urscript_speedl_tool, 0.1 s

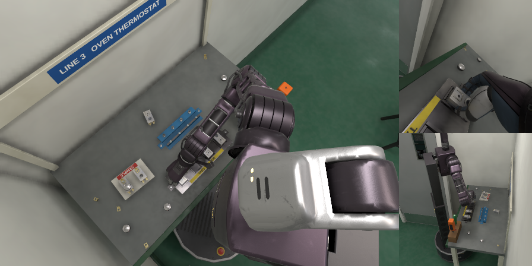R -15 970 144, 2 100 0, -69 1 -73, 25, tips 13 20 104, 20 57 105, 6 57 105, -9 35 47, -18 35 43. Base. Camera 1824, 6 95 32, 100 -6 0

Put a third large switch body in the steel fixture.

speedl(in_tool([0.002, 0.006, 0.004, 0.00, 0.00, 0.00]), a=5)
rq_move(223)
set_thumb([0.000, 0.000, 0.000])
set_index([0.000, 0.000, 0.000])
set_middle([0.000, 0.000, 0.000])
set_ring([0.000, 0.000, 0.000])
set_little([0.000, 0.000, 0.000])
set_base([0.000, 0.000, 0.00])
